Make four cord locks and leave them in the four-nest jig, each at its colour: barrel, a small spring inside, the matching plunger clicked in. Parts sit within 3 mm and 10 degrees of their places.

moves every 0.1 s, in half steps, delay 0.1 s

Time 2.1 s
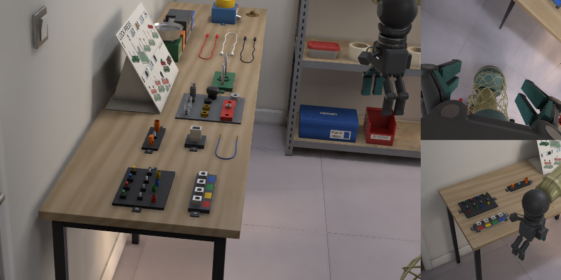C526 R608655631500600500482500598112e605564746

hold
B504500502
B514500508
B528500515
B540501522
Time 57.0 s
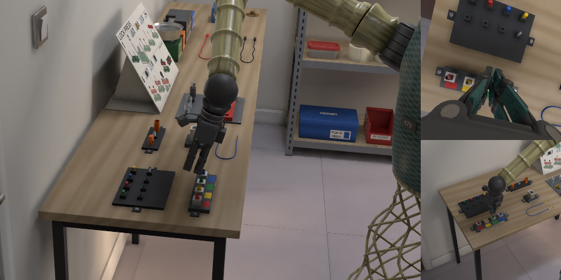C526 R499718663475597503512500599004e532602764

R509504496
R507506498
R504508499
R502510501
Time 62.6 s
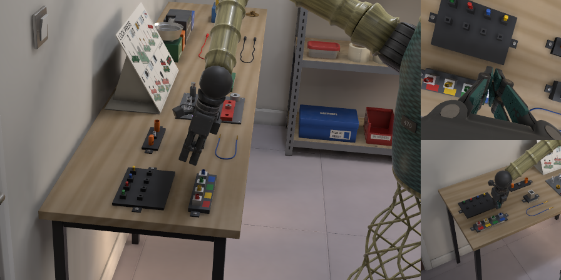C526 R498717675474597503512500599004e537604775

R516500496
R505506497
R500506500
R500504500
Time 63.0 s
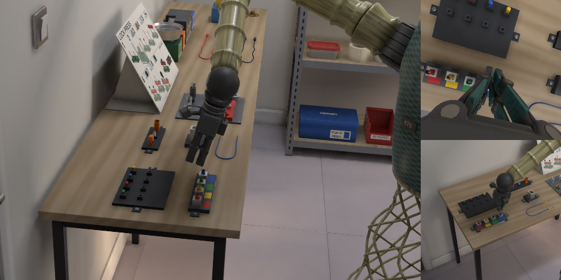C526 R501717674475597503512500599004e537603775

hold
hold
hold
R502500499
R507502498
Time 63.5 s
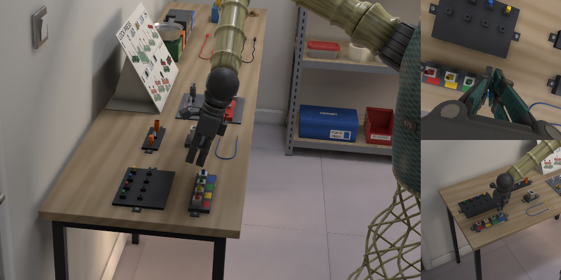C526 R501718674475597503512500599004e537603775

R511504499
R509506498
R504508499
R500510500
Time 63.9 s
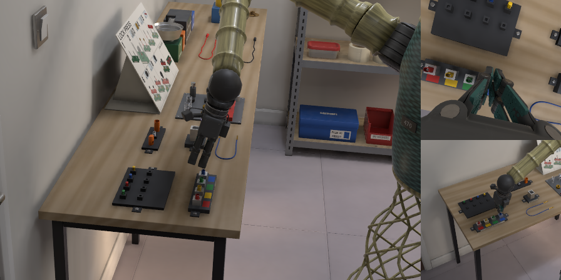C526 R502719674475597503512500599004e537604775

R500510500500500500511
R500508500
hold
hold
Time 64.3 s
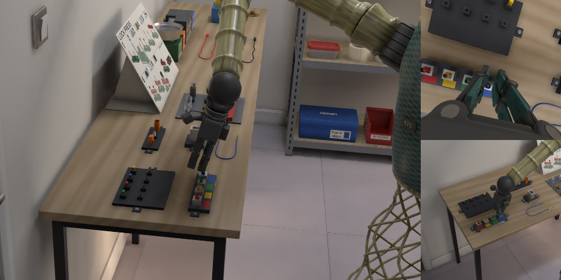C526 R502721674475597503512500599017e536604774

hold
hold
R501488498
R499478498500500500503
R489480495501500498500
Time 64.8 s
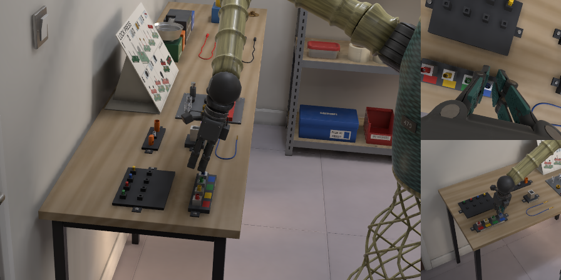C526 R502720674475597503512500599017e537604775

R476486491500500494500
R453494484498500491500
R431500478499500489500
R418500474499500489500e475518464
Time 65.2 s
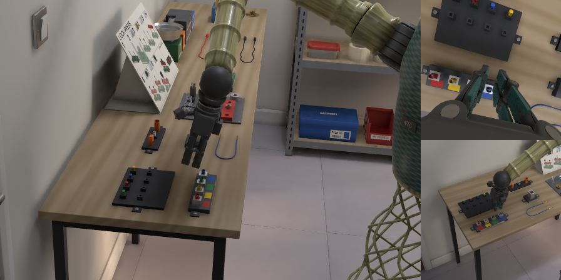C526 R496717672479598503512500599020e536603773

R413500470499500489500
R411500470498500491500
R409500469498500491500
R409500469498500491500
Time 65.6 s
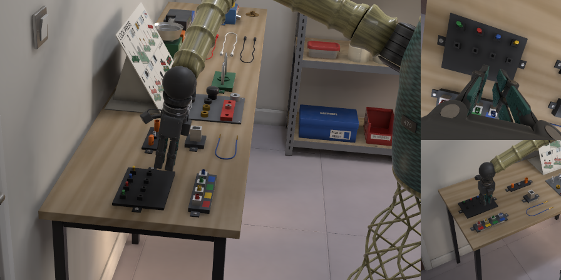C526 R477717666487599502513499599020e530607763

R410502472498500491500
R420504473498500491500
R432506476498500491500
R451514484498500493500
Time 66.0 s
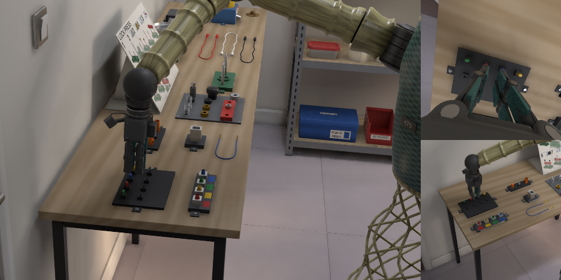C526 R458718660496600501512499599020e524614750

R469520491499500496500
R487518496
R498510499
R502504501
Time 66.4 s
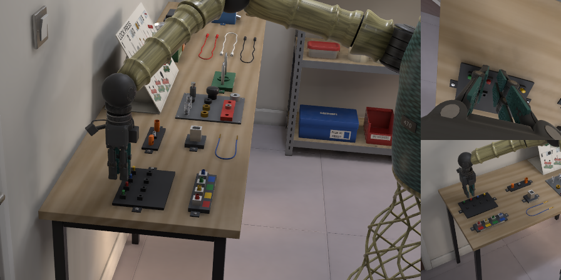C526 R450721657501600500512500599020e521619744

R500502500
hold
hold
hold
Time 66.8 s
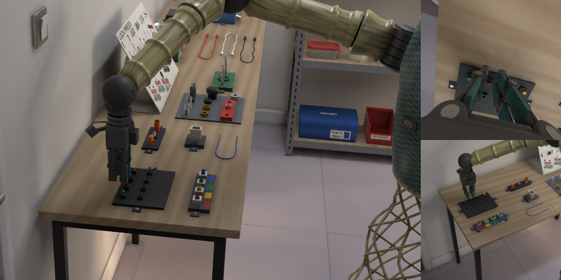C526 R450722657500600500512500599020e521620744

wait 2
R502508499
R502516499
R502516501
R500512500
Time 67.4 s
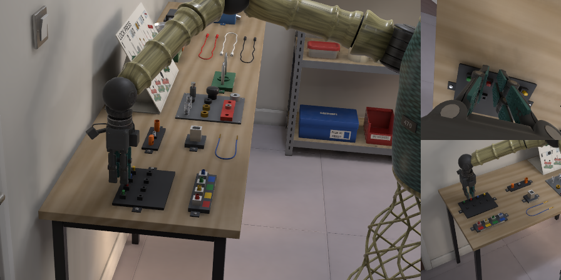C526 R450724657500600500512500599020e520621743

hold
hold
R502500501500500500487
R502500501
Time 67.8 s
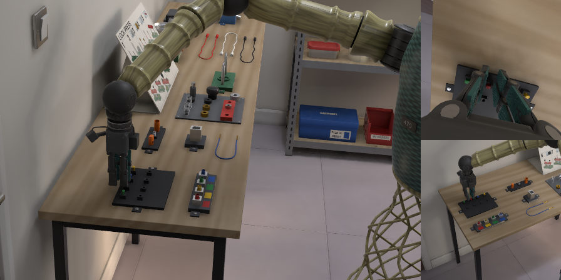C526 R450726657500600500512500599020e520621743

hold
hold
hold
R501500498500500500497
hold
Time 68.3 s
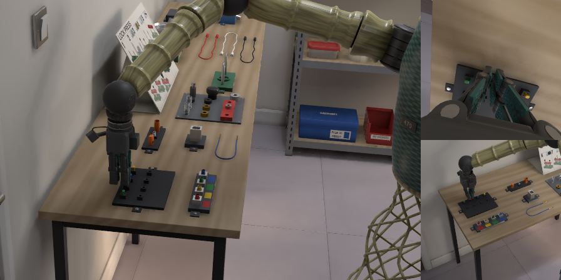C526 R450726657500600500512500599008e520622743

hold
hold
R500488500
R502476499
R514466496
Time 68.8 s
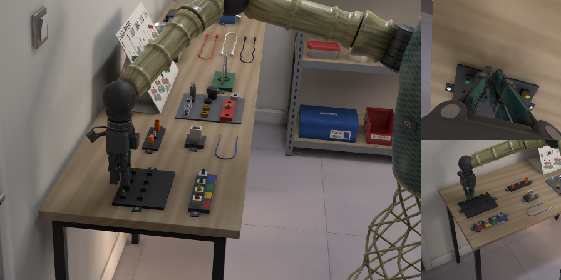C526 R450725657500600500512500599008e520621743

R528464489
R552474480
R573488471
R589496467
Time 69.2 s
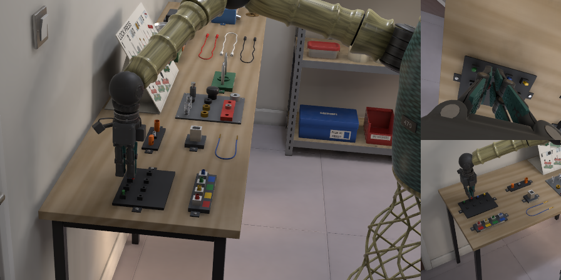C526 R456719655500600500512500599008e522616746

R596498463
R599498462
R596498463
R587494467
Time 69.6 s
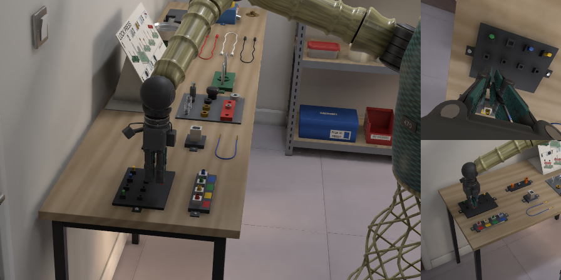C526 R477718647499600500512500599008e524611747

R575492472
R554494478
R533496487
R516502494
